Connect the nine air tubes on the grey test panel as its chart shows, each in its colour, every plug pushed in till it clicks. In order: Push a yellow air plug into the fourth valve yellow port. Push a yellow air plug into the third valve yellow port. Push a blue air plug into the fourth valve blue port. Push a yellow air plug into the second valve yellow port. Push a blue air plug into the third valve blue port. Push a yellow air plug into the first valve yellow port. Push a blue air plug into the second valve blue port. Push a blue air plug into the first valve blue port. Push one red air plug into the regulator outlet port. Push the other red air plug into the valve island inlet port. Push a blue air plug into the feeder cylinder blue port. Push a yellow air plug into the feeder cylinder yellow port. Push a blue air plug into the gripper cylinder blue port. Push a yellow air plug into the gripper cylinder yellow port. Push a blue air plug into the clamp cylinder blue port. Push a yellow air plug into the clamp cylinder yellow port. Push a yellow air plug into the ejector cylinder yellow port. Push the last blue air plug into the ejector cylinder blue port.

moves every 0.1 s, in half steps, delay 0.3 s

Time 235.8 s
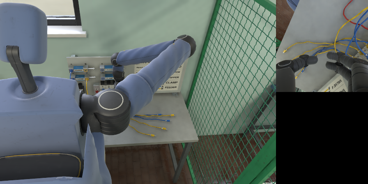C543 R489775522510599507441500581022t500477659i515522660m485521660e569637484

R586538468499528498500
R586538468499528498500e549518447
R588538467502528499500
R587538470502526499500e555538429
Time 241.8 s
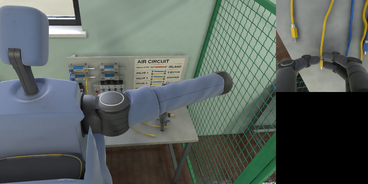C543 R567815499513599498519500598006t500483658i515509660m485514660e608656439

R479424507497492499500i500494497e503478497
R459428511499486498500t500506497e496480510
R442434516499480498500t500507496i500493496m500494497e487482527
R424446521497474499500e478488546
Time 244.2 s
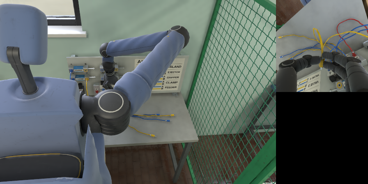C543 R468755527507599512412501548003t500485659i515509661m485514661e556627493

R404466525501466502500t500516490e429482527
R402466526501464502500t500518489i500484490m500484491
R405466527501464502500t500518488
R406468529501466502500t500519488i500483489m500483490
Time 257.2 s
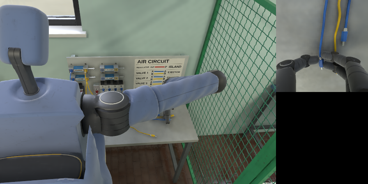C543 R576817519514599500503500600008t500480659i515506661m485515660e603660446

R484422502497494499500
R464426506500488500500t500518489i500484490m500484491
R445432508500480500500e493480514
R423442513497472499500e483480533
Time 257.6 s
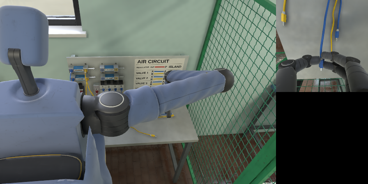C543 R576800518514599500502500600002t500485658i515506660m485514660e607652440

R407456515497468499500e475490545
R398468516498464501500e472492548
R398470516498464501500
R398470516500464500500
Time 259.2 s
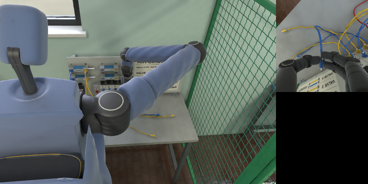C543 R497766532508599511416501554002t500485658i515507661m485514660e578639478

R400470516501464502500e436484544
R398468516501462502500e433480541
R398470516501462502500e434488539
R414490512498464501500e444504532
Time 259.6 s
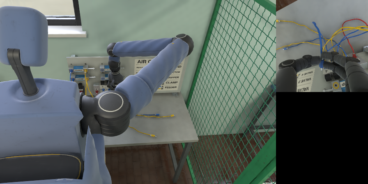C543 R474760536505599513404501528002t500485658i515507661m485514660e563636489

R438512513500466500500e456510525
R464542517501472502500e471528514
R484548535501486502500
R496538543501494502500
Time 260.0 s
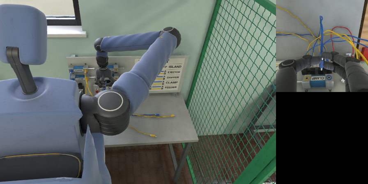C543 R453755540501599513400501500002t500485658i515507661m485514660e548632498

R495514541
R494502526
R495496509
hold
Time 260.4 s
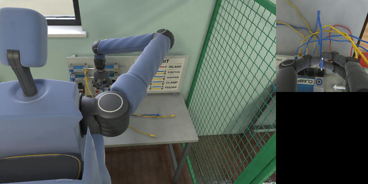C543 R448764547499599513401501486002t500486658i515507661m485514660e541638501

hold
hold
hold
R497498499
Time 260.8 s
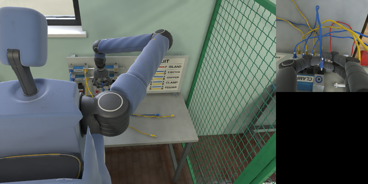C543 R447765551498599513401500485002t500486658i515507661m485514660e540639501

R497498499
hold
hold
hold
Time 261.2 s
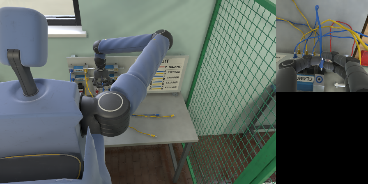C543 R447765551498599513401500486002t500486658i515507661m485514660e540639501

R498496512497502499500
R498496527495502498500
R497494534492502497500
R495494535493502499500
R496494528496502500500
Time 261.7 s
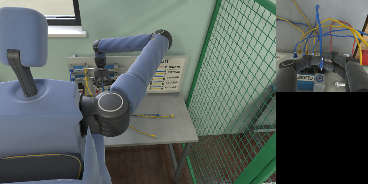C543 R447765553499599512401500486002t500486658i515507661m485514661e539639502

R498496520
R496496517
R496496512
R498496505
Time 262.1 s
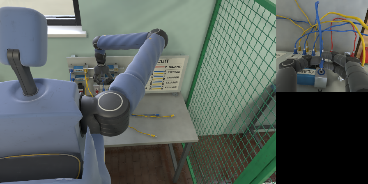C543 R447765560500600507401501488002t500486658i515507662m485514661e534639504

hold
R498496501
hold
hold
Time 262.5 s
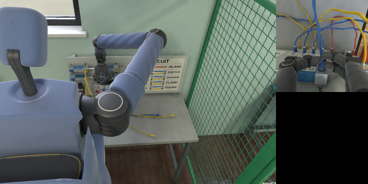C543 R447765563500600507401501488002t500486658i515507662m485514661e532639504

R497496508
R496496517
R495496519
R496496521e479496507
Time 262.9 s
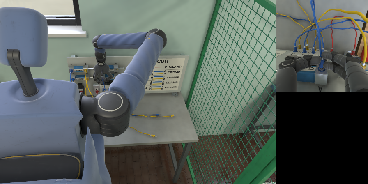C543 R446765563500600507401501488002t500486658i515507662m485514661e532639504

R497496519e483496505
R496494512502500499500e494502502
hold
Rt500518489i500482488m500483491
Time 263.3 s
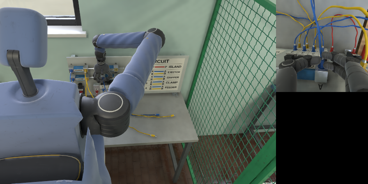C543 R446765565500600507401501488002t500486658i515507662m485514661e530639505

hold
R498494512
R500494504t500511493i500491492m500489494
R499494498t500499498i500505497m500500498
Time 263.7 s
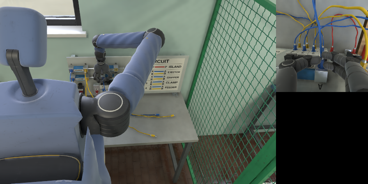C543 R446765565500600507401501487002t500486658i515507662m485514661e530639505

Rt500492500i500513498m500507499
R498494496t500491501i500513498m500508500
Rt500492502i500510499m500508500
Rt500497501i500504500m500506500
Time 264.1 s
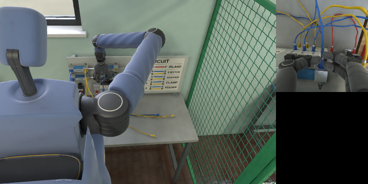C543 R446765566500600508401501488006t500485657i515512662m485515660e530639505

R498496496m500502500
Rm500499500
hold
hold
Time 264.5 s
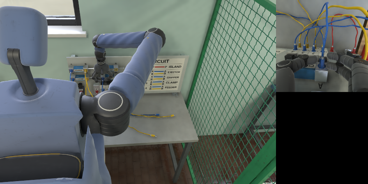C543 R446764565500600508401501488024t500476659i515522660m485523660e531639505

hold
R499482487
R502466478
R510456472500504500500
R524456468500506500500
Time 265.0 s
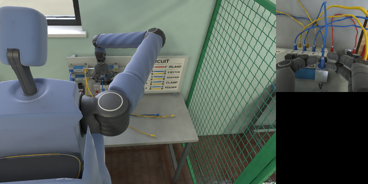C543 R446765565500600507401501488023t500477659i515522660m485522660e531639505

R550476470500514500500
R575500473500522500500e564504471
R588520476500524500500e565514469
R592528477500524500500e565520464
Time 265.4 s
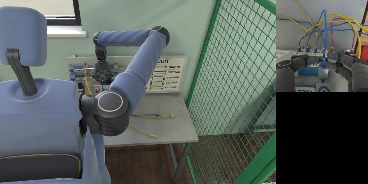C543 R449757560500600508401501490023t500477659i515522660m485522660e537635502

R591536475500526500500e565526464
R590534476500526500500e561524464
R588532478502526499500
R589540474501526497500
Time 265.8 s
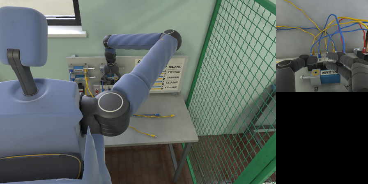C543 R468760555501600508400501508023t500477659i515522660m485522660e553636495

R590536476502526499500
R588534478502526499500
R588536478502526499500e548520460
R588536478502526499500
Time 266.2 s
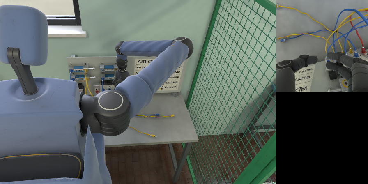C543 R489769551504600508404501528023t500477659i515522660m485522660e567641486

R588534476502526499500
R590534476501526497500
R590538476501526497500e541516457
R588536478502526499500e537512459
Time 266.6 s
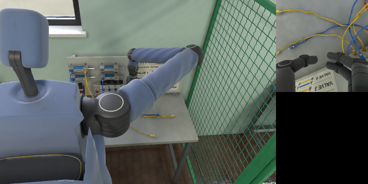C543 R510778547505600508412501547023t500477659i515522660m485522660e580646476

R590536477502526499500
R590536477501526497500
R590534477501526497500
R590534477502526499500
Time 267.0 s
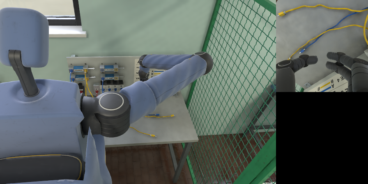C543 R530787542507599508423501564023t500477659i515522660m485522660e589649466

R590536476502526499500e526512463
R588536476501526497500
R588534478501526497500
R588536478501526497500
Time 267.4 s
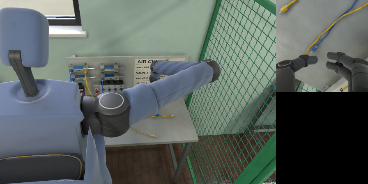C543 R551796538509599506438501578023t500477659i515522660m485522660e597654456

R582532479504524498500
R572526481504520498500e511512480
R555518486501516497500e502508495
R537512489501510497500e501508497
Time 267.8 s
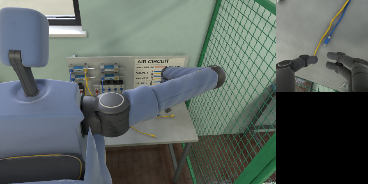C543 R572805534512599504455501589023t500477659i515522660m485522660e601657450

R517506493502506499500
R503498497500502500500
hold
hold
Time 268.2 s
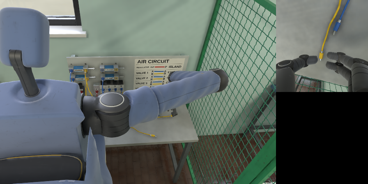C543 R585810531513599504467501594023t500477659i515522660m485522660e604658446

hold
hold
hold
R497494497
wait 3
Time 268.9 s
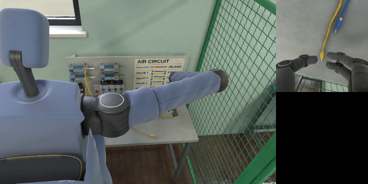C543 R586810531513599504467501595023t500477659i515522660m485522660e604658446

R500510500
R500524500502502499500
R500532500
R501532502
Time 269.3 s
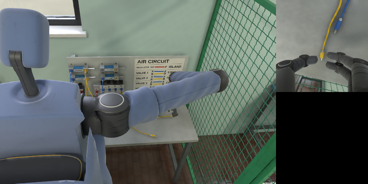C543 R586810531513599504467501595023t500477659i515522660m485522660e604658446

R500530500
R499524498
R498520496
R498518496
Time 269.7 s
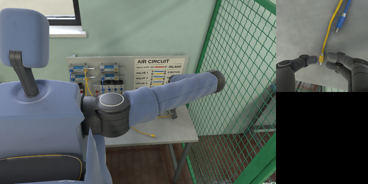C543 R586818531513599504468500595023t500477659i515522660m485522660e602662448

R499508498
hold
Ri500501502
Ri500501503
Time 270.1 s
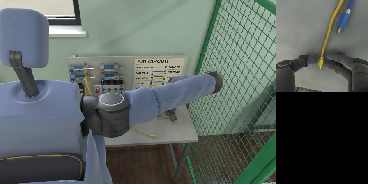C543 R586823532513599504468500595022t500477659i515521658m485522660e600665450

Rt500504500i500498502m500496500
R498502496i500497502
R498500494t500504500m500495500
Rt500504500i500497502m500495500
Ri500497502m500495500
Rt500503500i500497502m500495500
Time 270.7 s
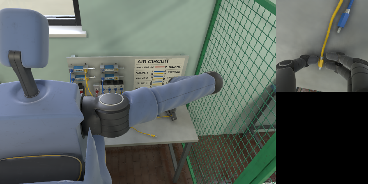C543 R586823532513599505468500595017t500480658i515520658m485519660e600665450

Rt500501500i500497502m500499500
R500500496t500498500i500497501m500501500
Ri500496501
Ri500496501
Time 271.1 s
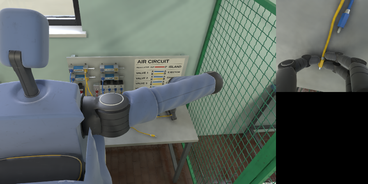C543 R586823532513599505468500595009t500483659i515516659m485514660e600665449

hold
Ri500497501
Ri500496501
hold
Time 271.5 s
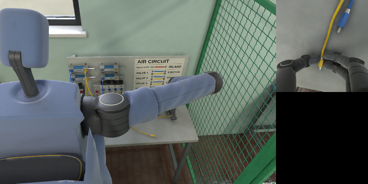C543 R586823532513599505468500595010t500481659i515512659m485515660e600665450

Ri500496501
Rt500505498i500499500m500497499
hold
R498498494
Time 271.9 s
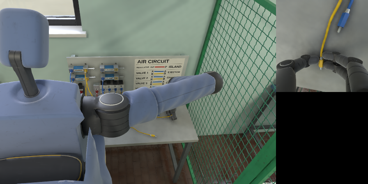C543 R586823532513599505468500595009t500481659i515509659m485515660e600665449

R498482494e499492503
R498462496e504482498
R497438499t500503499i500497499m500497499
R497424497t500504499
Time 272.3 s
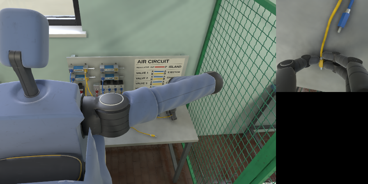C543 R586823532513599504468500595007t500482658i515510659m485514660e601665449

R497420499i500496498m500496498
R497420499t500505498i500495498
R487422501500498500500m500495498e510472487
R477422503500494500500t500506497i500494497e506472493
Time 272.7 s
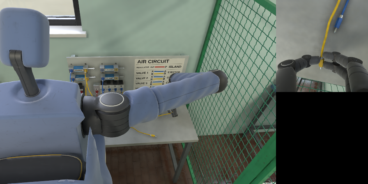C543 R586811531513599505468500595006t500484658i515510660m485514660e604659445

R458428504497486499500m500494498e498478505
R439438504497478499500t500507496i500493496m500494497e496482510
R418452506498472501500e491488519
R406462509498468501500t500508496m500493496e483494531
